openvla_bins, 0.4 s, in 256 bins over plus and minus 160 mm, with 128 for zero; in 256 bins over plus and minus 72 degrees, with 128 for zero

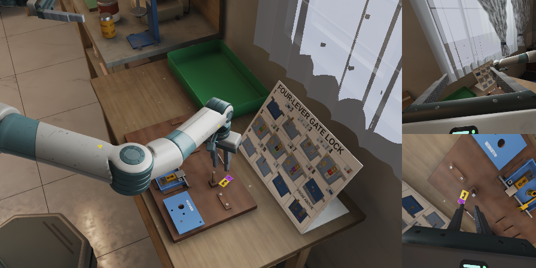R 69 105 1344, 7 65 75, -89 -30 35, 31. L -355 -404 1235, 99 15 -5, -15 79 -59, 128. Base. Camera 1125, 0 -69 -72

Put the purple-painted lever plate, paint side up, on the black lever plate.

143 136 129 126 135 141 62 128 128 128 128 128 128 255 128 128 128
